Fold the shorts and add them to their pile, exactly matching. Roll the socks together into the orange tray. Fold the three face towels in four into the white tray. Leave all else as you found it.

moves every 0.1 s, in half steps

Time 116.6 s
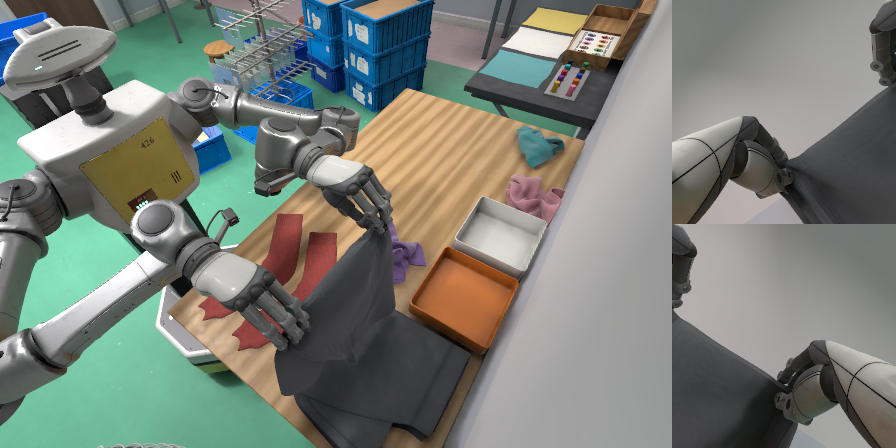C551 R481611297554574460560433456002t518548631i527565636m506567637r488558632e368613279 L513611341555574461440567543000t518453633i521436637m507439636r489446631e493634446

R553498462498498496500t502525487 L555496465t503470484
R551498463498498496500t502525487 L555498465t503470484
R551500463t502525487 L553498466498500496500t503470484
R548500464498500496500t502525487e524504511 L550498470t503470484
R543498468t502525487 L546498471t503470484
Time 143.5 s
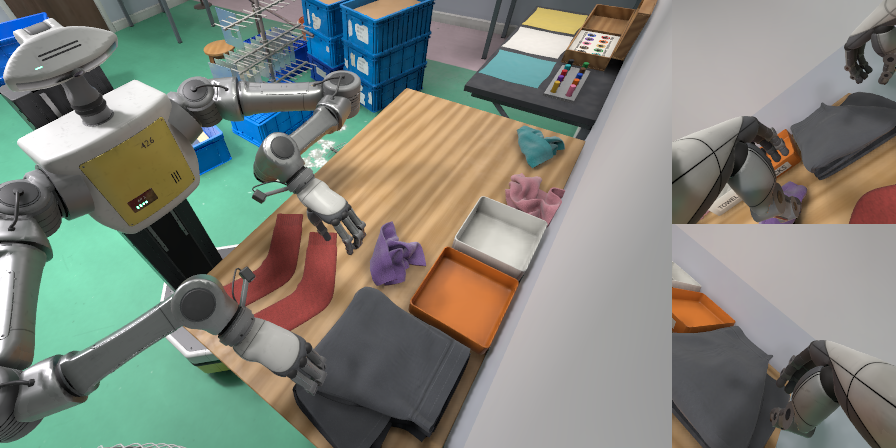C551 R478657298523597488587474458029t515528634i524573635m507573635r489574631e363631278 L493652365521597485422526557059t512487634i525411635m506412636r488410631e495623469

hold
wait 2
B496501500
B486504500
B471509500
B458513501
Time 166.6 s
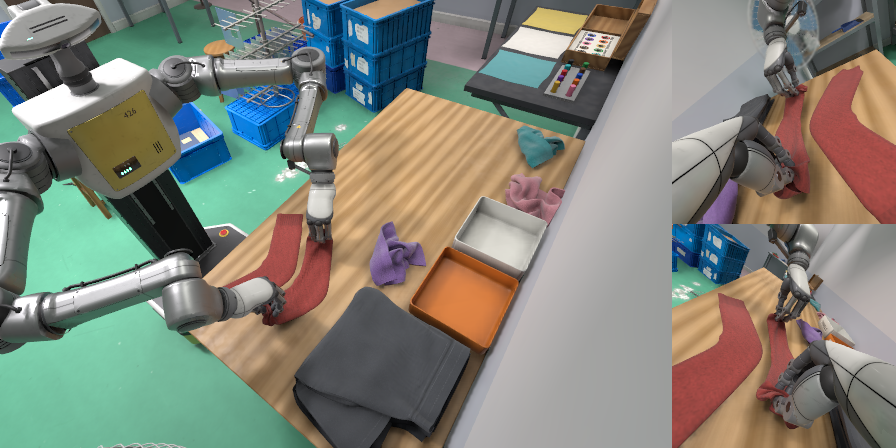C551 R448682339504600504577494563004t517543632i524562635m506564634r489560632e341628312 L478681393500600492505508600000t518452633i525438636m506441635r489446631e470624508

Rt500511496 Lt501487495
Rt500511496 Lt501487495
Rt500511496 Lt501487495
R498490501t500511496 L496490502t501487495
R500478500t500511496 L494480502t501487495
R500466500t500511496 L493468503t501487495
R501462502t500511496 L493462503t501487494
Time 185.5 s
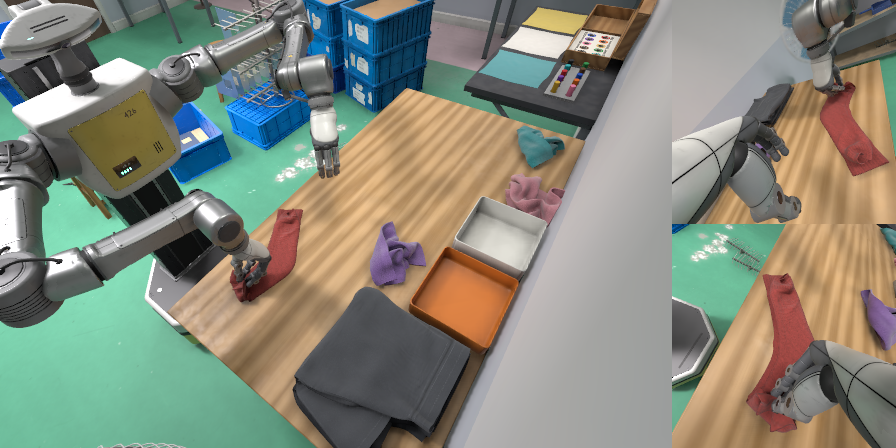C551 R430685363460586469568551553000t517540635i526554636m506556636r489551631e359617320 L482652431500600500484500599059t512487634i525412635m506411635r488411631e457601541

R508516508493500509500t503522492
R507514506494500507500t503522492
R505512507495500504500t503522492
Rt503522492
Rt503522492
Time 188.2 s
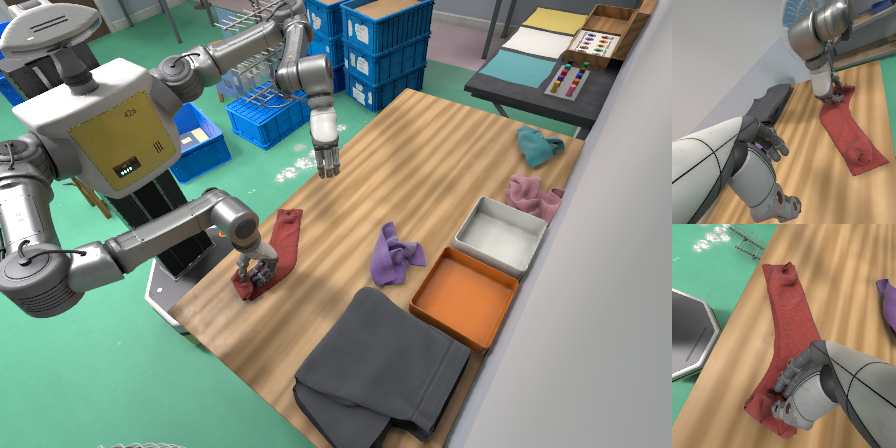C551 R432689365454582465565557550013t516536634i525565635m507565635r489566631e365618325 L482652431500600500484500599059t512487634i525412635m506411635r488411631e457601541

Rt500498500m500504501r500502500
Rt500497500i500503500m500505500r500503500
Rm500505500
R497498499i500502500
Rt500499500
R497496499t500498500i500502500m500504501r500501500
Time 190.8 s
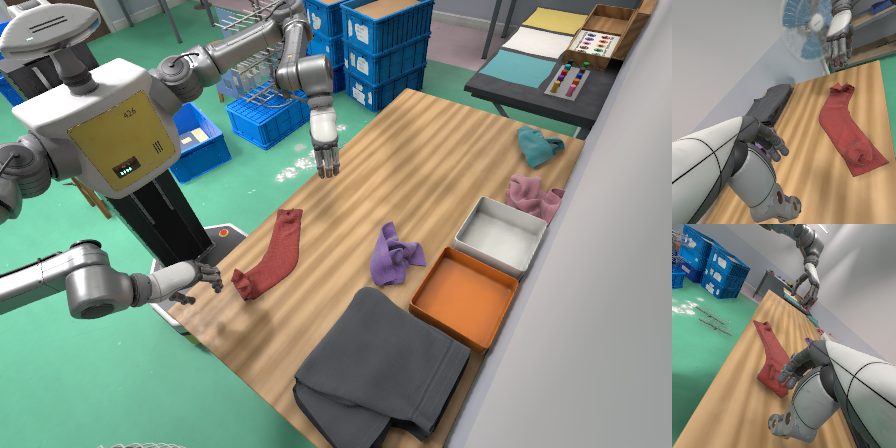C551 R410673347513599510576483562045t514521634i525582635m507581635r488582631e300621305 L482652431500600500484500599059t512487634i525412635m506411635r488411631e457601541

R473496479512498486500
R480496485508500492500
R488498492505500496500
hold
hold
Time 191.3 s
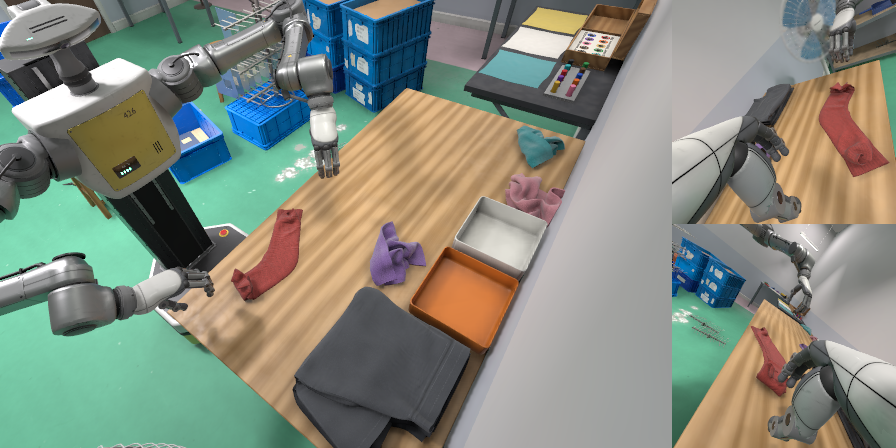C551 R406672343520596517574474562049t513518634i525583635m507584635r488584631e292621306 L482652431500600500484500599059t512487634i525412635m506411635r488410631e457601541

hold
R499498503t500501500i500503500
Rt503516501i500513500m500509502r500503501
Rt508548494i502545491m500530503r499521501
Rt513569479i503560477m499556494r497545494
Rt514567467i503552470m498565477r494559479
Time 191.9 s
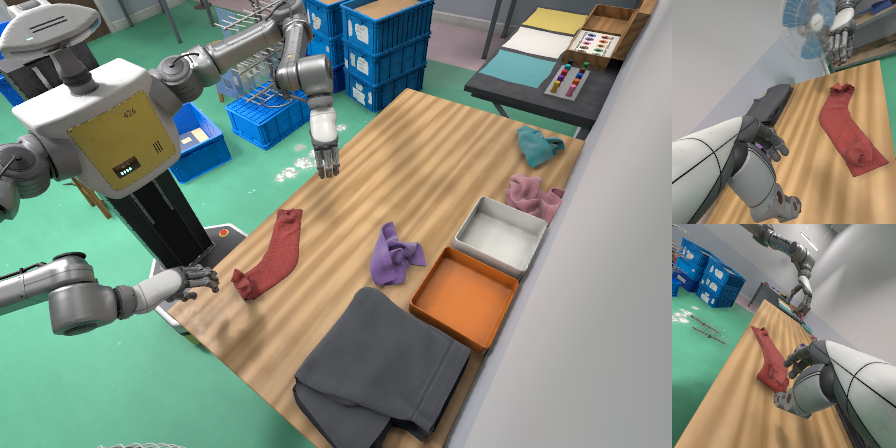C551 R406672344520596517574474562044t521562629i527627627m507617638r487608632e293621305 L482652431500600500484500599059t512487634i525412635m506411635r488410631e457601541

Rt509540474i501526480m498547474r494543479
Rt504515488i501510490r496525482
Rt501505495m500508492r498510490
Rt501504496i500501498r499505494
R498504501r500500499
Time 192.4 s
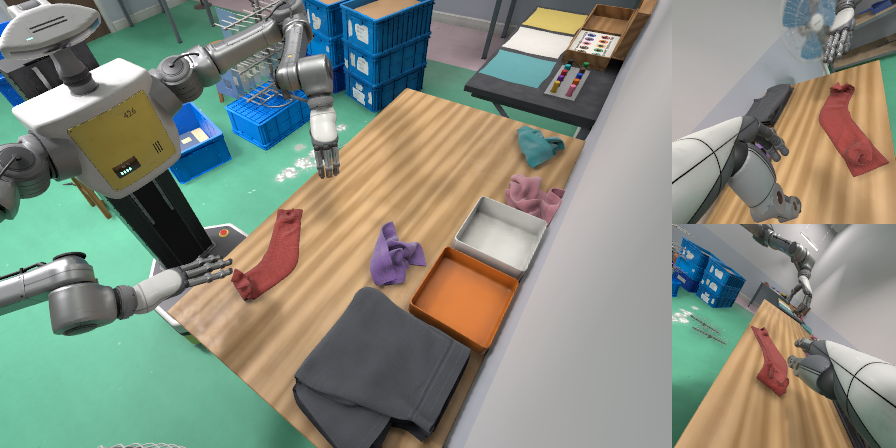C551 R406672344520596517574474562042t530602603i529654605m505666611r481654609e293621305 L482652431500600500484500599059t512487634i525412635m506411635r488410631e457601541

R498516501499498503500m500500499r500499500
R497528499497494503500m500500499r500503496e514510498
R499538498497492503500
R499544498496492502500
R497552499497492503500
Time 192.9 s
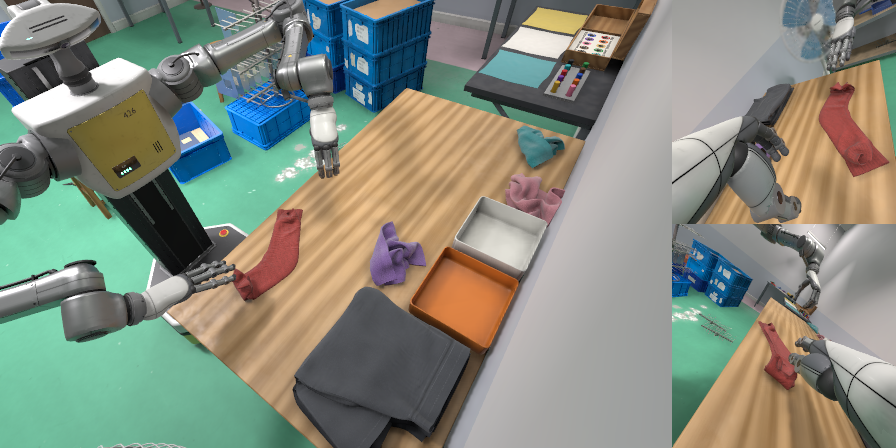C551 R406680343517597516572477565040t530605601i529655604m505666609r482653610e295625305 L482652431500600500484500599059t512487634i525412635m506411635r488410631e457601541

R497550499497494503500m500500501
R497544499496496502500
R498538501
R498532501498498501500
R498530501m500500499
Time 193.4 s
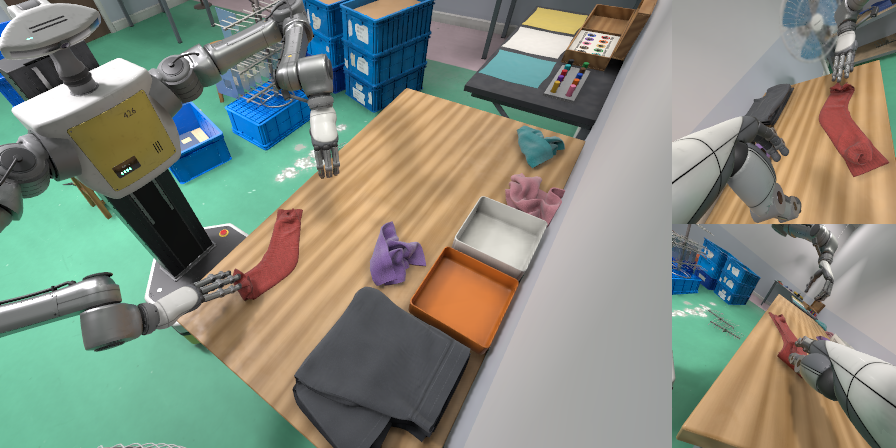C551 R406691343515598515570479568040t530605601i529655604m505666610r482653610e298631306 L482652431500600500484500599059t512487634i525412635m506411635r488410631e457601541

R501526502
R501522502m500500499
R499516503e509506500
R500510504
R503504507
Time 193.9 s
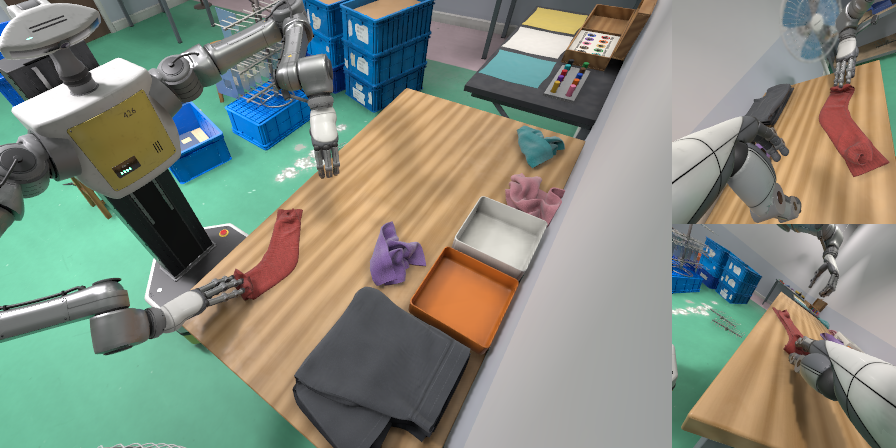C551 R406697343514598515570480569039t530605601i529655604m505666610r482653610e299633306 L482652431500600500484500599059t512487634i525412635m506411635r488410631e457601541

R508500509
R514498513500498500500
R518498516
R519498518500498500500
R519498518499496498500
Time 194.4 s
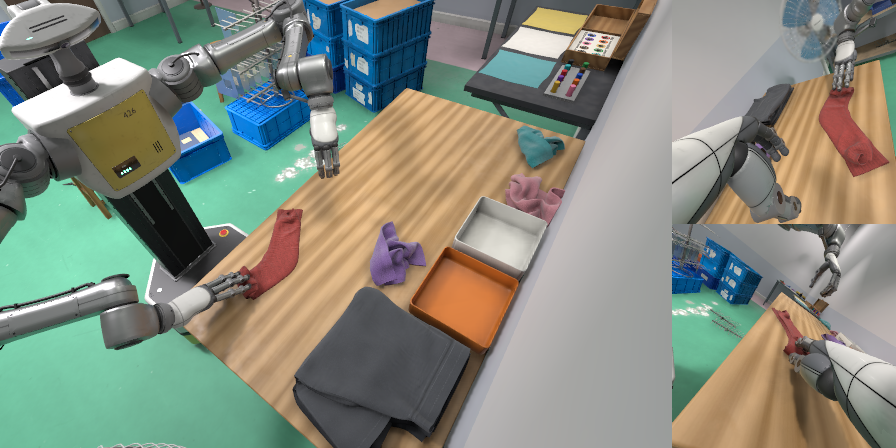C551 R410698346514598515569480569039t530605601i529655604m505666610r482653610e303635306 L482652431500600500484500599059t512487634i525412635m506411635r488410631e457601541

R519500518
R519500518500496500500
R519498518
R519498518500496500500
R519498518499496498500
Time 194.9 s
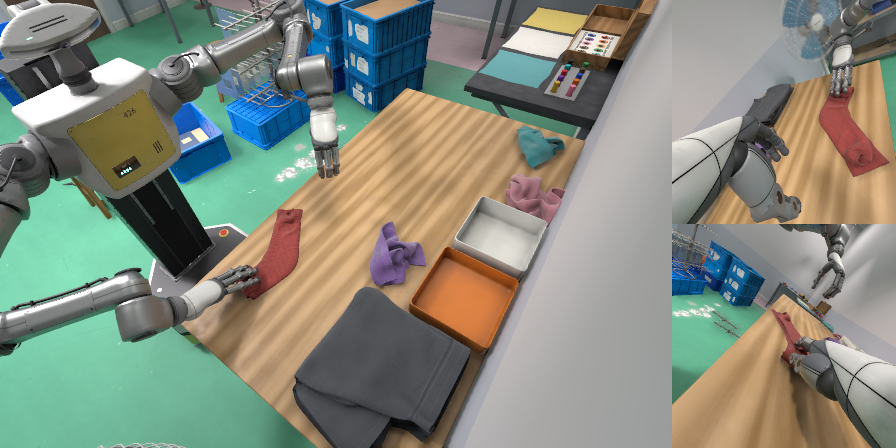C551 R415698351514598515566480572039t530605601i529655604m505666610r482653610e310637306 L482652431500600500484500599059t512487634i525412635m506411635r488410631e457601541

R521498517499496498500
R520496515500496500500
R515496515500496500500
R510496509
R505494507500498500500
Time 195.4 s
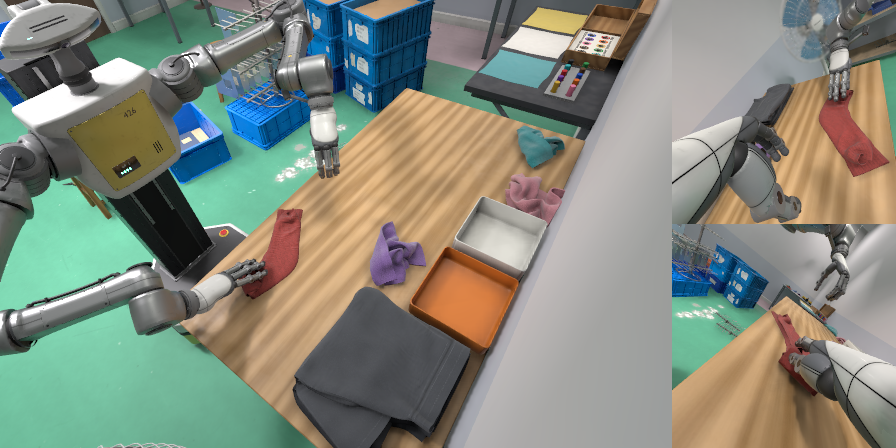C551 R420697355513598515564480574039t530605601i529655604m505666610r482653610e315639307 L482652431500600500484500599059t512487634i525412635m506411635r488410631e457601541

R502486504
R498476501e503482497
R497464499
R498458501
R498462501
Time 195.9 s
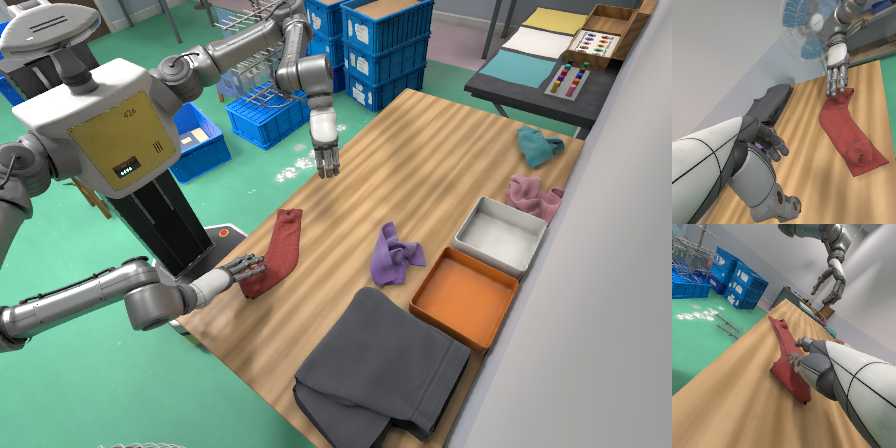C551 R421691355513598516563480575039t530605601i529655604m505666610r482653610e316635306 L482652431500600500484500599059t512487634i525412635m506411635r488410631e457601541

R498472501
R498486501
hold
hold
hold
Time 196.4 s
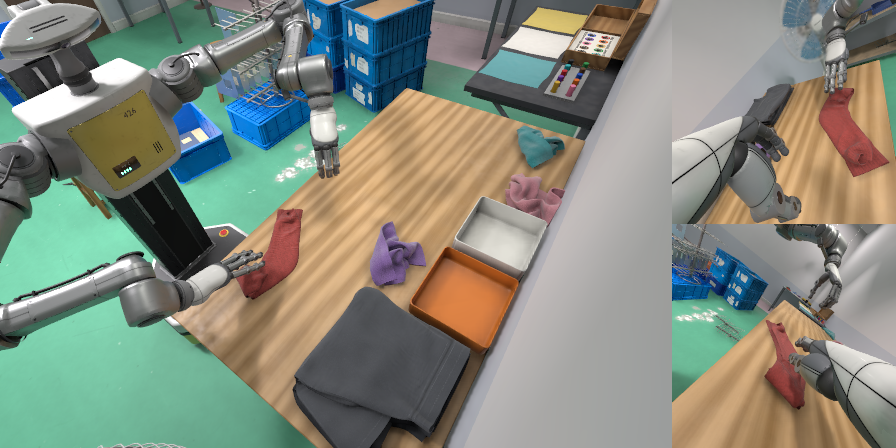C551 R421688355513598516564480575039t530605601i529655604m505666610r482653610e316633306 L482652431500600500484500599059t512487634i525412635m506411635r488410631e457601541

R484494489 L488500488500504500500
R469488479500502500500 L477502473500510500500r500501500
R455484467 L469502459500516500500
R448482459500504500500 L464502452499520498500
R441480454500504500500 L459504446499522498500
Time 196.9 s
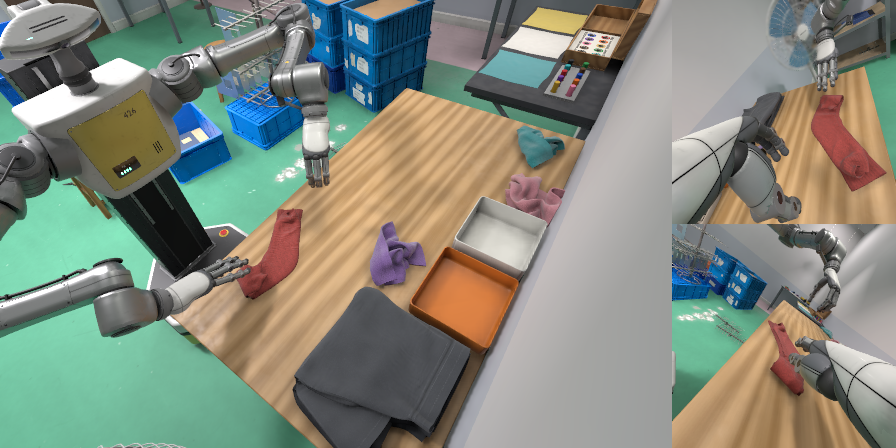C551 R411684347514598515565480573039t530605601i529655604m505666610r482653610e306630305 L476653422500600500496500600059t512487634i525412635m506411635r488411631e461603535

R436476452500504500500 L455506441500524500500t500499500i500501500m500501500
R433476451500504500500e434464503 L453506436500526500500
R433476451500504500500 L453506436498526501500
R437476451501504502500 L451506436498526501500e522514430
R441478454501504502500 L451508438500526500500e519512429
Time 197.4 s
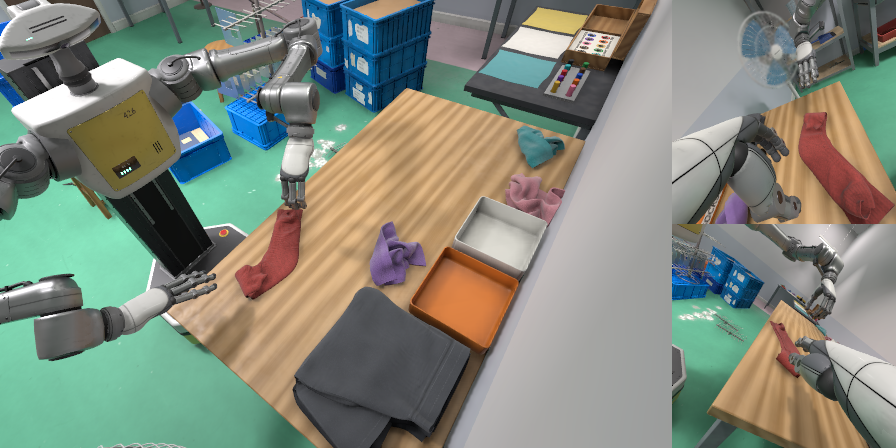C551 R395678334515598515568479571039t530605601i529655604m505666610r482653610e288621306 L464655405500600500519500598058t513486634i525412635m506412635r488411631e467607519

R449478459501506502500 L453508442500526500500e516510426
R455480467 L456512445500524500500
R462480473500504500500 L458512448498522501500
R470480476500506500500 L459514450498522501500
R473482479501508502500 L457518451498522501500
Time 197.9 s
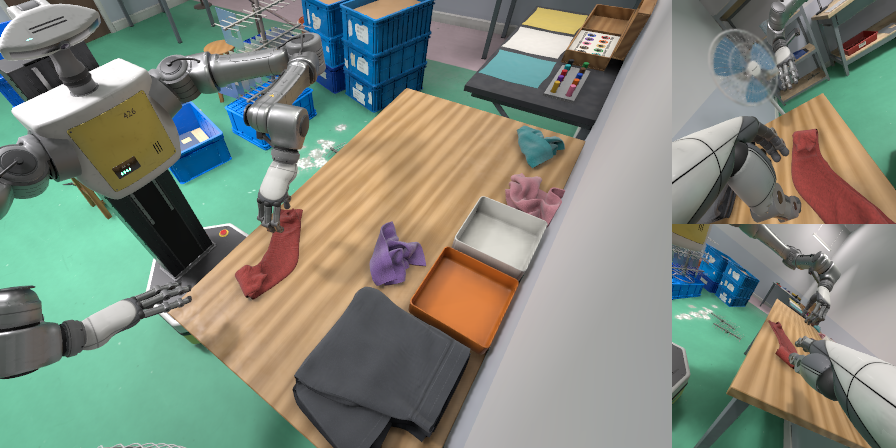C551 R385674326516598514571479567039t530605601i529655604m505666610r482653610e277615309 L453659391500600500540500592058t513486634i525412635m506412635r488411631e470610502

R474482481501508502500 L454522450499522498500
R474482481500508500500 L453528451500522500500
R474480481498508501500 L453528451498522501500r500501500
R476482484498508501500 L453530453498522501500t500499500m500501500
R478482485500508500500 L457530455498520501500e494522435
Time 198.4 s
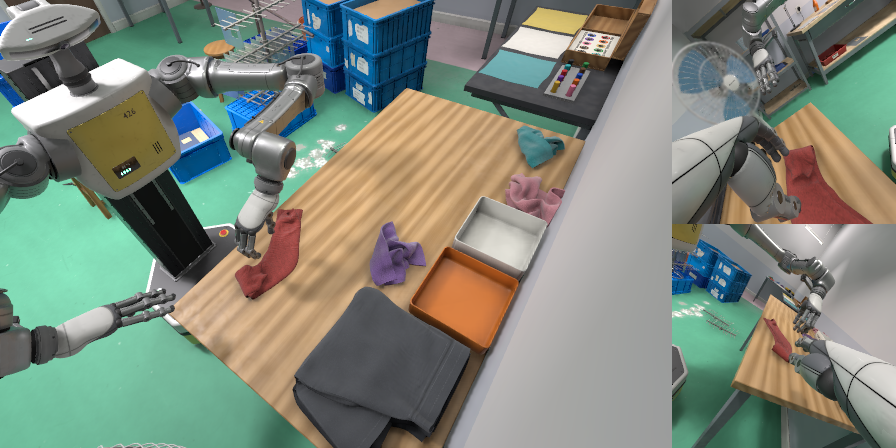C551 R379670321516598513576479562039t530605601i529655604m505666610r482653610e270609312 L442666378500600500555500583057t513486634i525412635m506412635r488412631e470617485

R481484486500508500500 L458530459498520501500
R482484488500508500500 L459526461497518499500t500499500
R484486489500506500500 L463524466497516499500i500501500
R485486491500506500500 L469522470498514501500
R489490494500506500500 L474518476500512500500
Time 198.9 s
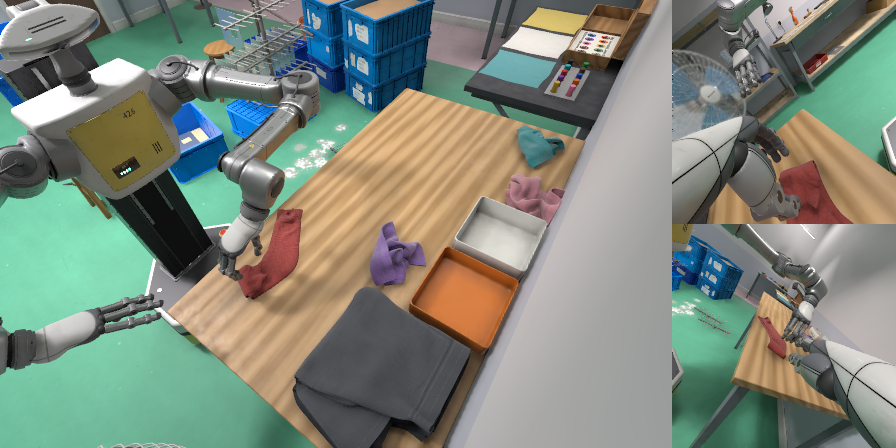C551 R375666317517598512579479557039t530605601i529655604m505666610r482653610e265604315 L433673368499600499568501573056t513485634i525413635m506413635r488412631e468622471

R491492495 L479512481500510500500
R495494498 L487506490
hold
hold
hold
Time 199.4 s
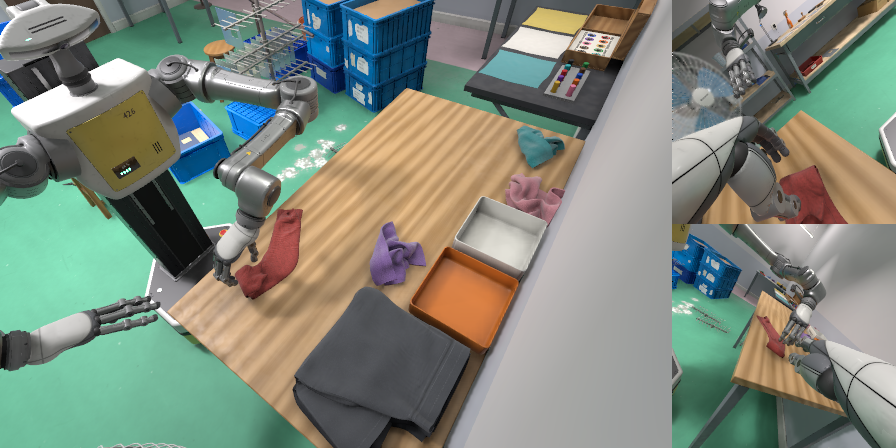C551 R374666316517598512580479556039t530605601i529655604m505666610r482653610e264603315 L430675365499600500571501570055t513485634i525413635m506413635r488412631e467624467

hold
hold
L502496504
hold
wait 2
L496506502r500501500
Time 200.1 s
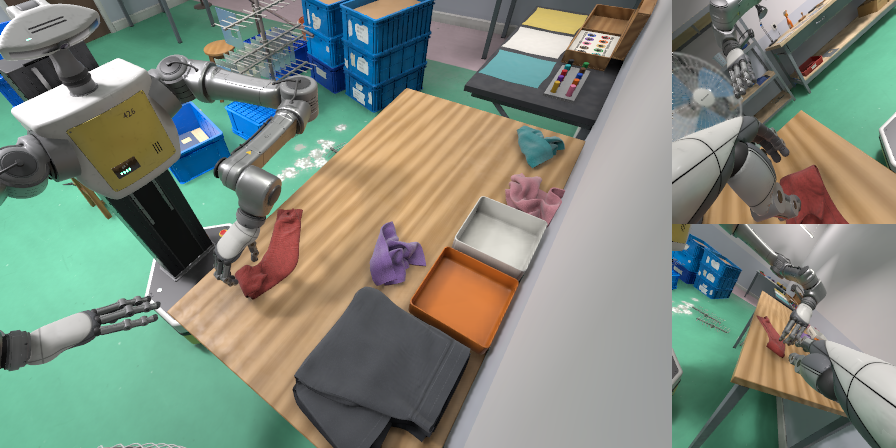C551 R374666316517598512580479556039t530605601i529655604m505666610r482653610e264603315 L430675365499600499571501570055t513485634i525413635m506413635r488412631e467623467

L496514502
L496522500501500497500
L495526498
L495528498503500497500i500501500m500501500
L496528500e495510489
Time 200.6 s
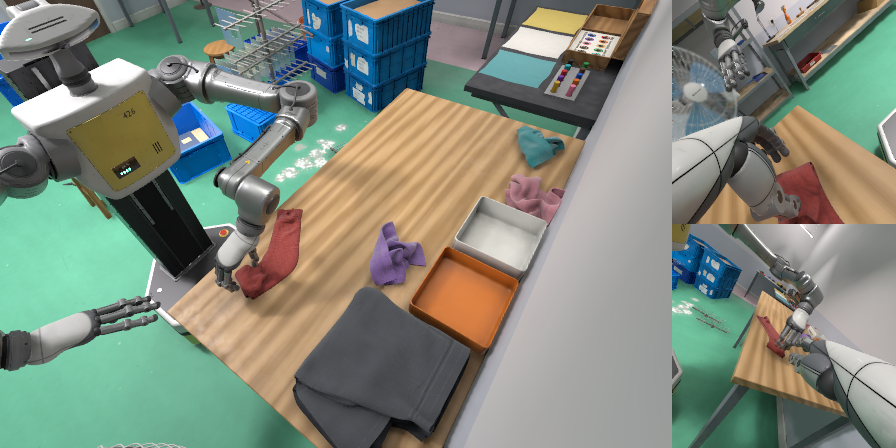C551 R374666316517598512580479556039t530605601i529655604m505666610r482653610e264603315 L429682364501600501571498570055t513485634i525414635m506413635r488413631e466626465

L497526499501500497500e495508489
L498526501501500497500t500499500m500501500r500501500e495510489
L496522502501500497500t500495500i500502500m500501500
L496520502501500497500t500499500i500501500
L499518503501500497500t500496500i500502500m500502500
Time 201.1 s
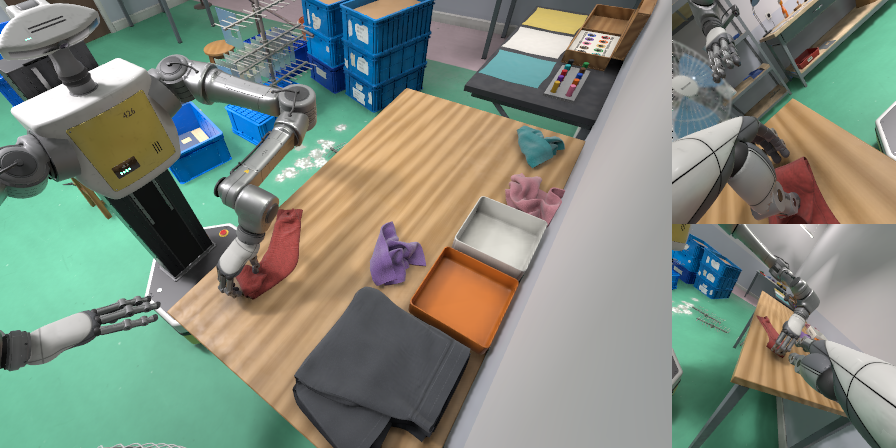C551 R374666316517598512580479556039t530605601i529655604m505666610r482653610e264603315 L429688364503600503571496570051t513482634i525415635m506415635r488414632e465628464

L501516502502500499500t500501500i500500501m500501500r500501500
L501510502502500499500
L499506503501500497500t500499500i500502500m500502500r500502500
L499502503501500497500t500497500m500501500r500505500
L500500504t500492499i500505499m500502499r500506500
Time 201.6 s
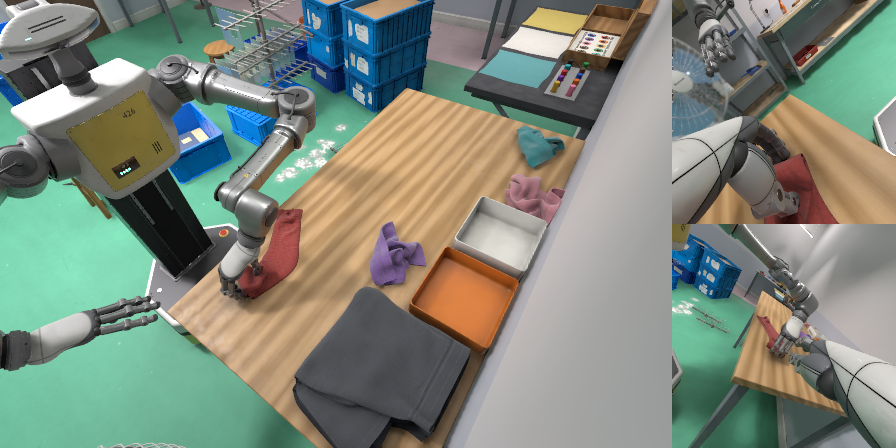C551 R374666316517598512580479556039t530605601i529655604m505666610r482653610e264603315 L429691364505600504571494570047t513481634i525417635m506417635r488418632e465629463

L502498506t500498500i500503500m500503500r500502500
L503498507502500499500t500498500m500501500r500503500
L505498507t500492499i500505500m500503500r500504500
L505500507t501485497i499509498m500505499r500505500
L503500507t501484497i499509498m500506499r500504500
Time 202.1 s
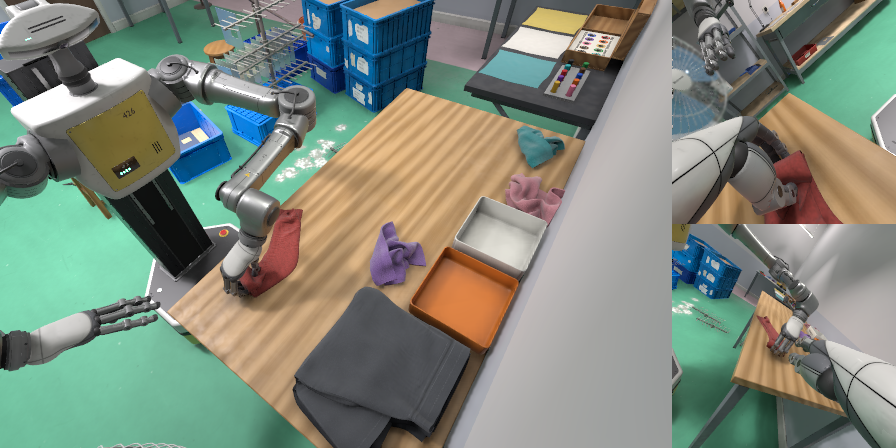C551 R374666316517598512580479556039t530605601i529655604m505666610r482653610e264603315 L430691365505600505571493570032t515471633i525425635m506421635r488423632e465629463

L503498507t500488497i499507498m500506499r500504500
L503496507498500501500t500492499i500505500m500505500r500504500
L503496507495500504500t499495499i500505500m500504500r500504500
L503496507492500508500t499496500i500505500m500504500r500504500
L505496507488500512500t499496499m500504499r500505500
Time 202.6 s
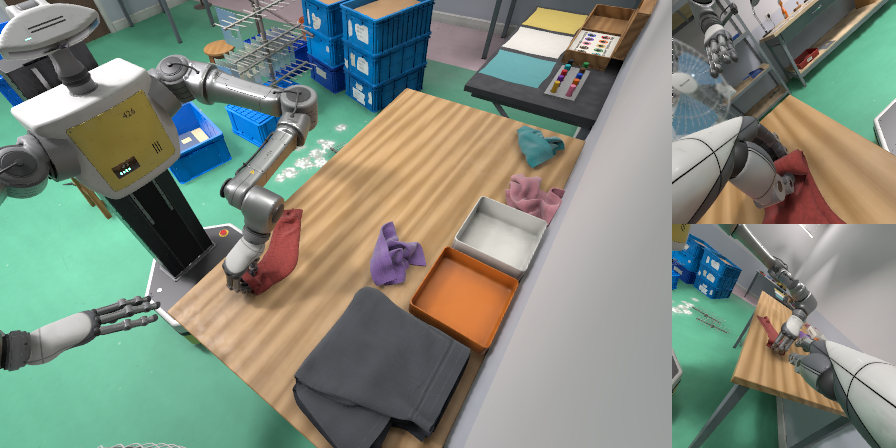C551 R374666316517598512580479556039t530605601i529655604m505666610r482653610e264603315 L431690366501600501571498570011t517459631i524434634m506429634r488430632e466630466

L505496507486500513500t499498500m500503500r500505500
L506496508485500515500t499500500
L503494507483500516500t499503501i500500501r500501500
L505494507483500516500t498507502i501497501m500499501r500497500
L505496507484500518500t498509503i501496501m500498501r500496500
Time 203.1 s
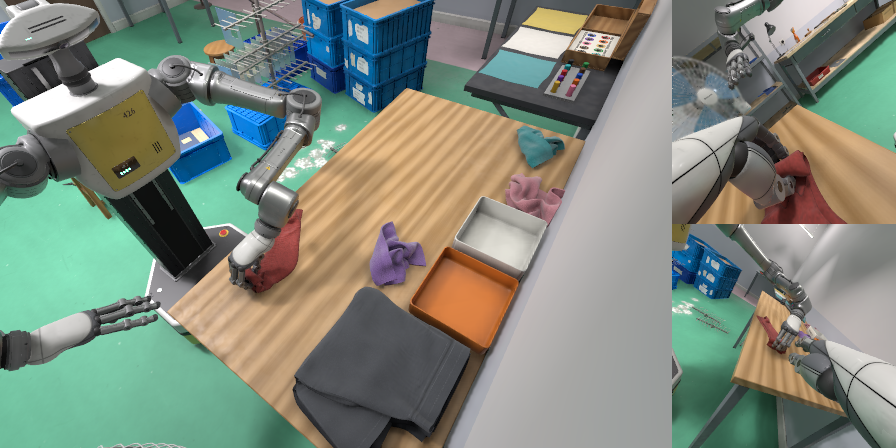C551 R374666316517598512580479556039t530605601i529655604m505666610r482653610e264603315 L432689367488598487570518569016t516464633i525432635m506431635r488432632e467637474

L505496507484500518500
L504496509482500519500
L506496508480500519500
L506498508479500522500m500501500e491546526
L506498508479500522500
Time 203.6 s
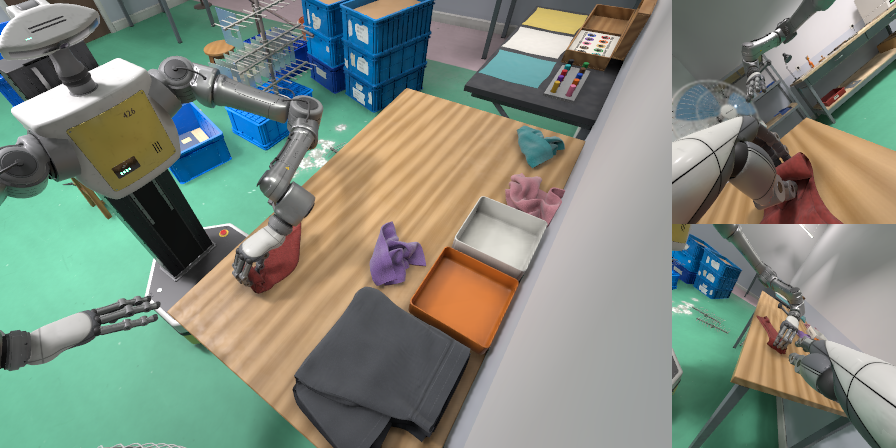C551 R374666316517598512580479556039t530605601i529655604m505666610r482653610e264603315 L432688367471591471565541564022t515468634i525430635m506430635r488429632e466648482

L503498507480500519500
R499496503 L503498507484500518500t500501500
L502498506487500514500
L502498504490500511500
L501500502494500507500
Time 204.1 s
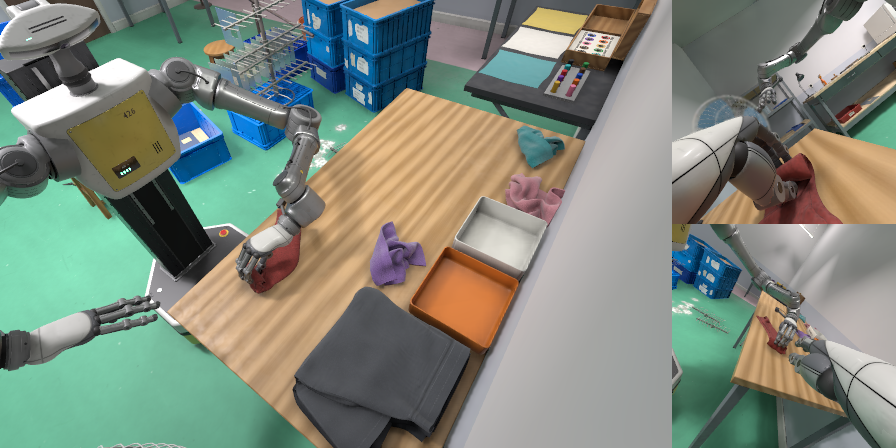C551 R374665316517598512580479556039t530605601i529655604m505666610r482653610e264603316 L433688368460583460559556558022t515469634i525430635m506430635r488429632e462658487

L499500503
hold
hold
L500498504503500497500t500502500i500499500m500498500r500499500
L502496504506500493500t500503500i500498500r500498500
L502494504510500489500t499505500i500497500m500497500r500497500
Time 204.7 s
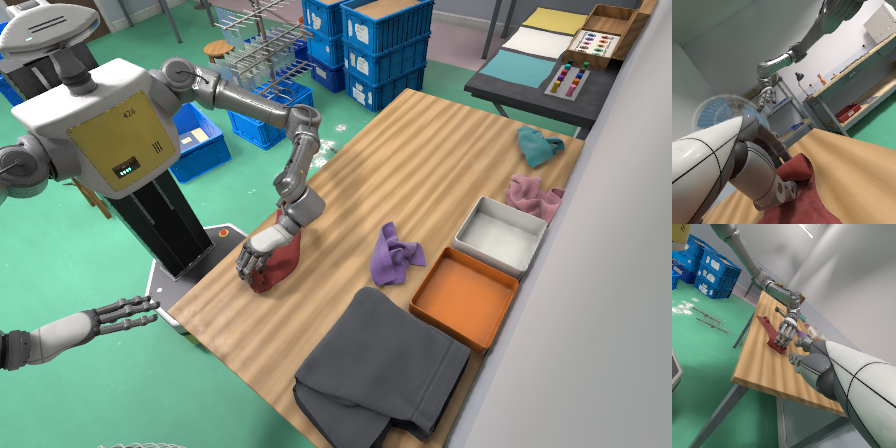C551 R374666316517598512580479556039t530605601i529655604m505666610r482653610e264603315 L433688368460583461559556559023t515469634i525429635m506429635r488429632e463657487

L502494504512500486500i500498500
L502492506513500486500t499505500i500497500m500497500r500497500
L503494507513500486500t499504500i500498500
L503494507512500486500t499504500i500497500m500497500r500497500
L505494507510500489500t500501500e510464487
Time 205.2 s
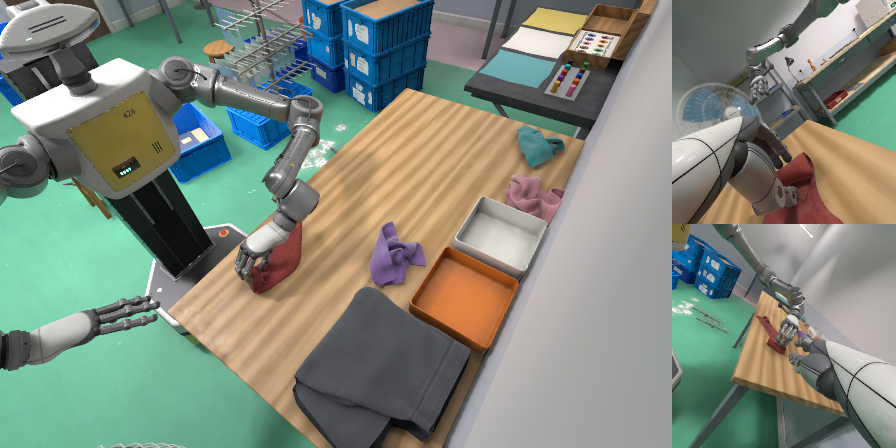C551 R374666316517598512580479556039t530605601i529655604m505666610r482653610e264603315 L434687369472592471565540564034t514476634i525425635m506425635r488424632e466648485

L506494508509500492500t500501500i500498500m500498500r500498500
L507496510508500492500i500498500m500498500r500498500
L507496510506500493500t500501500i500498500m500498500
L507498512504500494500t500501500m500498500r500498499
L510496513505500496500t500502500i500498500m500498500r500498499
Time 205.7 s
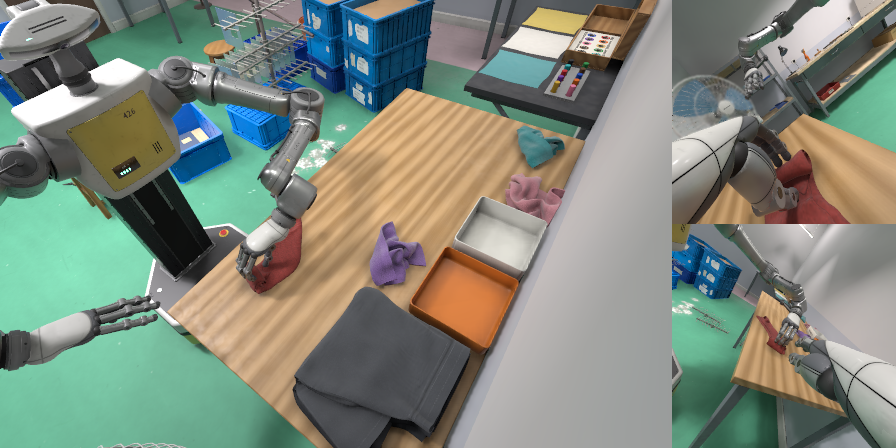C551 R374666316517598512580479556039t530605601i529655604m505666610r482653610e264603316 L436686371478595477567532567038t514477634i525422635m506422635r488421632e467642485

L510496513505500496500
L512498512505500496500
L513500514504500494500
L513498516506500493500
L512498517
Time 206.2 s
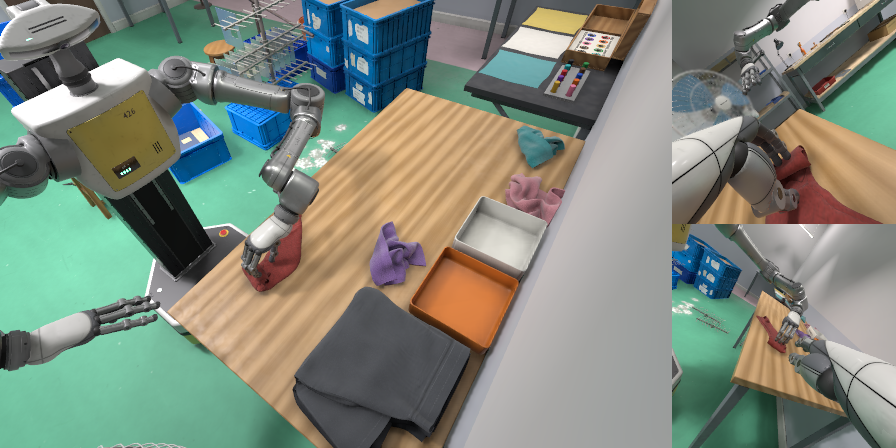C551 R374666316517598512580479556039t530605601i529655604m505666610r482653610e264603316 L440686374482596481568526568041t514478634i525420635m506420635r488420631e468639486

L512500517505502496500
L513500514505500496500
L513498514503500497500
L511498515503500497500
L510500513
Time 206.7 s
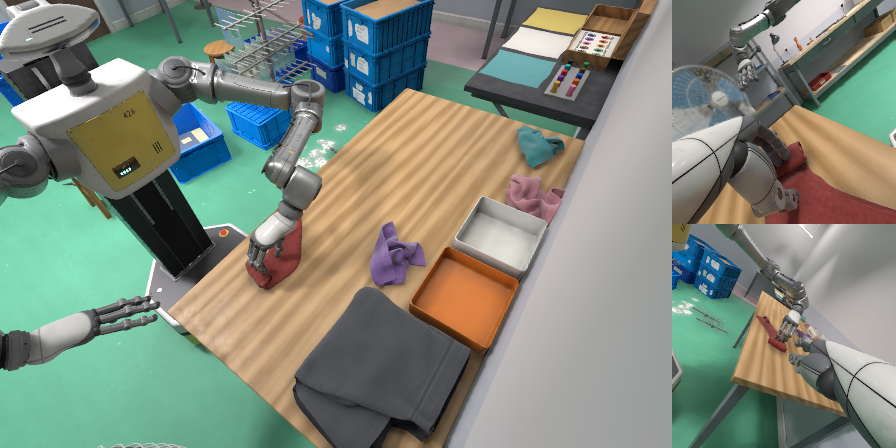C551 R374666316517598512580479556039t530605601i529655604m505666610r482653610e264603316 L443687378485598485570521569041t514478634i525420635m506420635r488420631e469638488

L509500511
L507498510502500499500
L503496507503500497500
L502492504505500496500
L499486503505500496500t500501500i500499500m500499500r500499500
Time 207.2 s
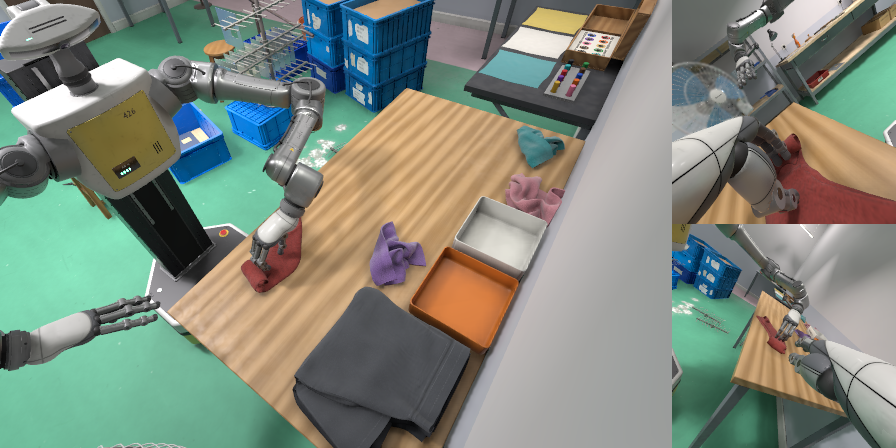C551 R374666316517598512580479556039t530605601i529655604m505666610r482653610e264603316 L445687380487598487570518569041t514478634i525420635m506420635r488420631e469636488

L498476501504500494500
L498468501504500494500t500502500m500499500
L498462501505500496500t500501500m500499500e503466488
L498462501505500496500t500501500i500499500m500499500r500499500
L498468501505500496500
